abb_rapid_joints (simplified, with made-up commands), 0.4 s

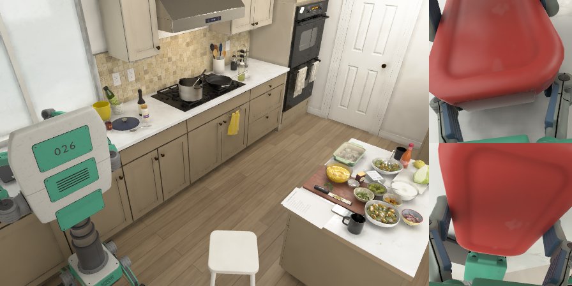R joints 104 15 81 44 122 94 -86, 650 -151 244, -14 30 -94, -89 -46 -1, 98. L joints 109 10 57 83 0 0 114, 630 -114 209, 42 -81 -42, -89 -46 0, 78. Torso joints 218. Base. Camera -1477 385 1427, 58 -61 -54, -73 -68 0
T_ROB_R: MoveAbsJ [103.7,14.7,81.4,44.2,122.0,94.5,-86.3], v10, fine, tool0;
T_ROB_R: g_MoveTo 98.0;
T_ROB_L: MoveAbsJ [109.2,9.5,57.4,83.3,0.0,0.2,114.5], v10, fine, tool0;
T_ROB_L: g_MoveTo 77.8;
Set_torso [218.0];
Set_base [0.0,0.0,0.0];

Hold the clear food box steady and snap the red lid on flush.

T_ROB_R: MoveAbsJ [103.9,14.4,81.7,43.3,122.5,95.3,-86.4], v10, fine, tool0;
T_ROB_R: g_MoveTo 88.4;
T_ROB_L: MoveAbsJ [109.2,9.6,57.6,83.4,-0.1,-0.1,114.4], v10, fine, tool0;
T_ROB_L: g_MoveTo 73.0;
Set_base [0.2,0.0,0.0];
